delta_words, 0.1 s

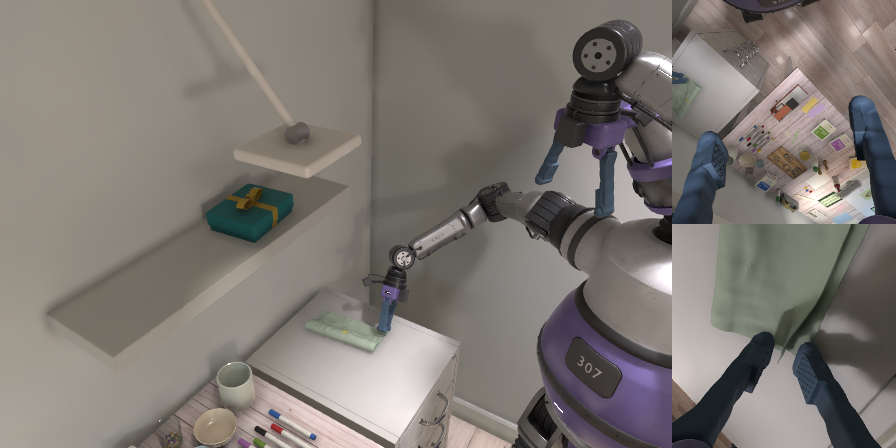R 119 1065 1151, -25 85 -46, 40 53 75, 18. L 351 382 701, 0 100 0, 44 0 -90, 100. Camera 1816, -1 52 85, 100 2 0

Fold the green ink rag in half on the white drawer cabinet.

R right 1 up 5 away 2 tipaway 3 tipright 1 open 11 L right 0
